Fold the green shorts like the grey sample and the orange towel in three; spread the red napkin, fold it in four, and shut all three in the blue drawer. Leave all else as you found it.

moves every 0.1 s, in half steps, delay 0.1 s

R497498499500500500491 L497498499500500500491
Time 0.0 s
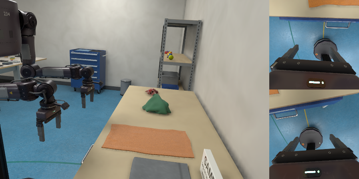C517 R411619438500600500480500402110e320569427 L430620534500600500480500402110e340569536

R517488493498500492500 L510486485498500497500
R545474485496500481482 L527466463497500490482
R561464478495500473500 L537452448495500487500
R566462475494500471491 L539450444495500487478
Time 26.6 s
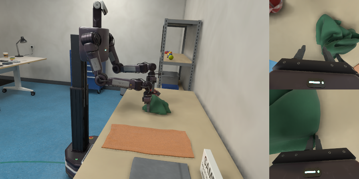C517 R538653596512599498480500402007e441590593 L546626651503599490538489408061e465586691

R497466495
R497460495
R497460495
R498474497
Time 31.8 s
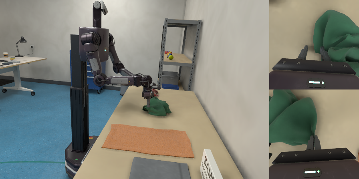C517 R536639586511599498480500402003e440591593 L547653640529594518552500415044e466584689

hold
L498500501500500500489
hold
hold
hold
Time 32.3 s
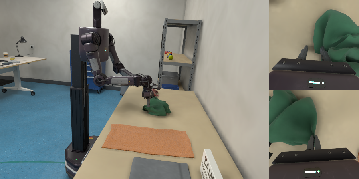C517 R536639586511599498480500402003e440591593 L547653640529594518552500415044e466584689

hold
hold
L499498503500500500490
hold
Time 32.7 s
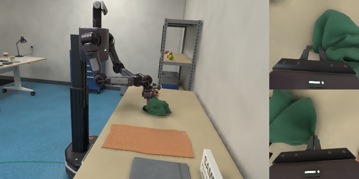C517 R537639586511599498480500402003e440591593 L547653640529594518552500415033e466584688

hold
L498500504500500500497
L499502503
hold
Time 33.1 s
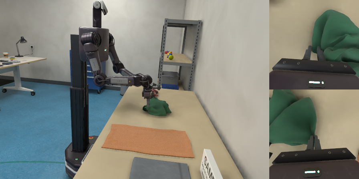C517 R537639586512599498480500402003e440591593 L547653641529594518552500415020e466584688

L497500502500500500490
hold
hold
L499502503
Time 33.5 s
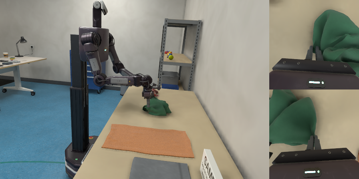C517 R536639586511599498480500402003e440591593 L547654640529594518552500415010e466584688

L499502503500500500495
L498502504500500500495
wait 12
L498504504
hold
L498502504
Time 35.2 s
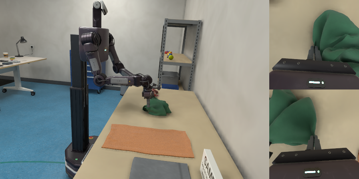C517 R536639586512599498480500402003e440591593 L547654640529594517552499415003e466584688

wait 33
L498504504
hold
L498502504
hold
hold
L498500504
L498502504
hold
L498500504
L498498504
L498496504
L496490505
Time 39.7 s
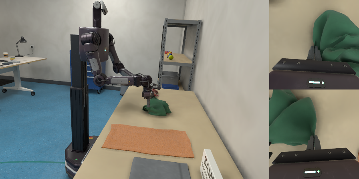C517 R537639586512599498480500402003e440591593 L547654641529594518552500415003e466584688

L495482508
L492474514
L491468519
L490460522
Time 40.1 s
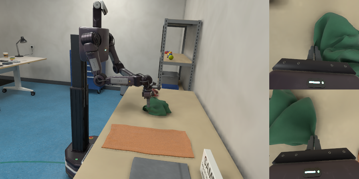C517 R537639586511599498480500402003e440591593 L546650642529594518552500415003e466585691

L488458523
L490474515
hold
hold
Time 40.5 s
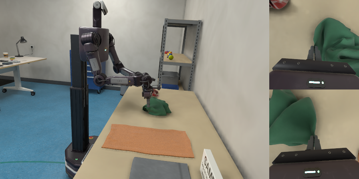C517 R536639587511599498480500402003e440591593 L544643646529594517552500415003e466586698

hold
hold
L499498503
R498494501499500498500 L500492504
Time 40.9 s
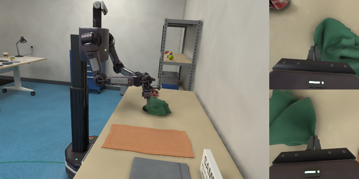C517 R537639586511599498480500402003e440591593 L545643646529594518552500415003e466586698

R503476498499500491500 L504472514501504495500
R510458497497500483500 L507452524501510490500
R510450497498500480500 L509444527500512488500
R510450497498500480500 L509444527502512487500
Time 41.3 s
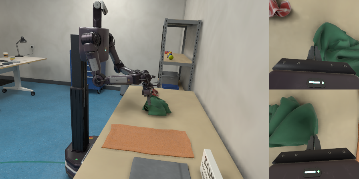C517 R538633586520598497480501402003e438591592 L546636650535592517548498412003e467586703

R510448497497500479500 L510444524502512487500
R510448494497500479500 L511442523500510488500
R510448494498500480500 L510442522500510488500
R510446494498500480500 L510442522503512489500
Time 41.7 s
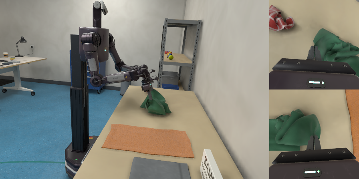C517 R541622584535594495480502402003e434592592 L549623655544589514540494408003e469585713

R509446495498500480500 L510442522503512489500
R509446495498500480500 L510440522502510487500
R509444495497500479500 L509442520502512487500
R509444495497500479500 L511442519502512487500
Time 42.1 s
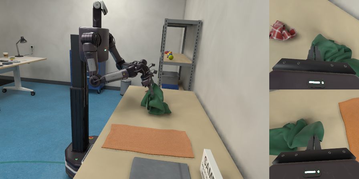C517 R543610583549587493481503402003e431593591 L551610659553584511531493405003e471583721

R509444495498500480500 L510440517500510488500
R508442493496500481500 L510438517500510488500
R506442494497500483500 L510440517502510487500
R506442494498500485500 L509440516502508487500
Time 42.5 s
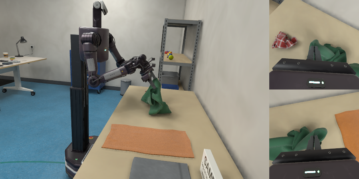C517 R545597582561579491482503402003e430593589 L554597663561579506522491403003e471581726

R507440496499500487500 L509438516502508487500
R506440494497500488500 L509438516501508486500
R504440495497500488500 L511438515501508486500
R504438495499500487500 L511438515502508487500
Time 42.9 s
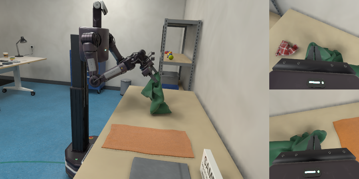C517 R547585580568572490482504402003e432592589 L557584667569572503514490402003e472579731

R504438495499500487500 L510436513502508487500
R505438492497500488500 L510436513501508486500
R505438492497500488500 L510436513501508486500
R504436495499500487500 L510438513502506487500
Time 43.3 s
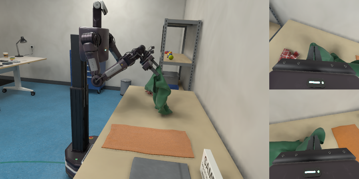C517 R549571579575565489482504402003e436592590 L560570670576565499507490401003e472579731

R504436495499500487500 L509436511502506487500
R503434494499500487500 L509436511501508486500
R503434494499500487500 L509436511501508486500
R503434494496500486500 L511436510502508487500
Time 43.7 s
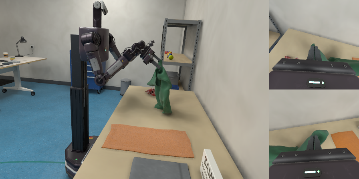C517 R550557578581558489483505402003e442590592 L562556672582557495500490400003e472579729

R503432494496502486500 L510432508502508487500
R502432492499502487500 L509434507501508486500
R503432494499500487500 L510434506501508486500
R502438496497500488500 L509440507500506488500
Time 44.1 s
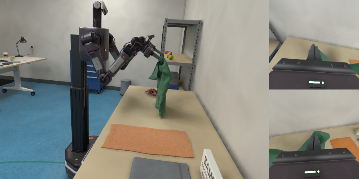C517 R552542576586549488483505402003e449587591 L565542674587549490493492401003e474581722

R498462497 L503464505
R496486498501500497500
hold
R497498502
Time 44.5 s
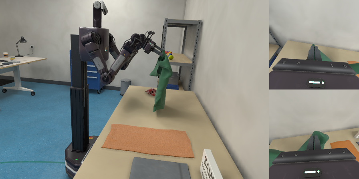C517 R552536576588545487483505402003e453585592 L566536675588546488491492401003e476580717

hold
hold
hold
L495498499
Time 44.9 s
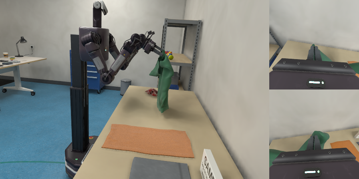C517 R552536576588545487483505402003e453585592 L566536675588546488491492401003e476580717

hold
hold
hold
hold
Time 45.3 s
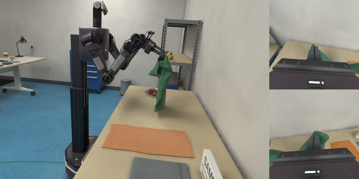C517 R552536576588545487483505402003e453585592 L566536674588546488491492401003e476580718

hold
hold
hold
hold
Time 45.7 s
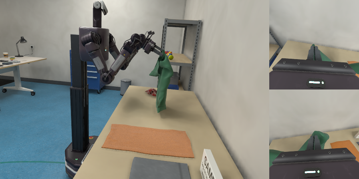C517 R552536576588545487483505402003e453585592 L566536674588546488491492401003e476580718

hold
hold
hold
hold
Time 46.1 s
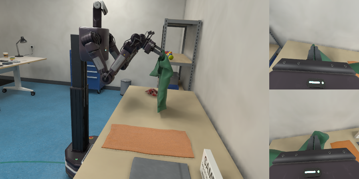C517 R552536576588545487483505402003e453585592 L566536674588546488491492401003e476580718

hold
hold
hold
hold
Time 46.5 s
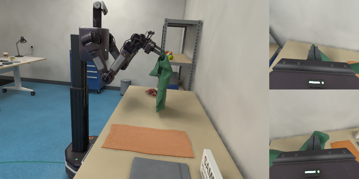C517 R552536576588545487483505402003e453585592 L566536674588546488491492401003e476580718

hold
hold
hold
hold
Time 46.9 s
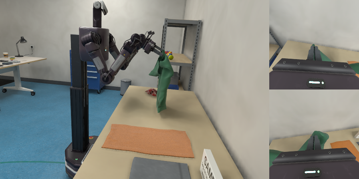C517 R552536576588545487483505402003e453585592 L566536674588546488491492401003e476580718

hold
hold
hold
hold
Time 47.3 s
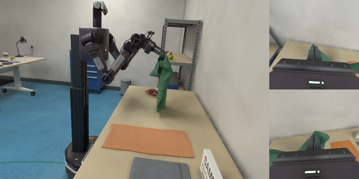C517 R552536576588545487483505402003e453585592 L566536674588546488491492401003e476580718

hold
hold
hold
hold
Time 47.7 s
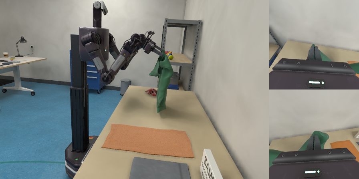C517 R552536576588545487483505402003e453585592 L566536674588546488491492401003e476580718

hold
hold
hold
hold
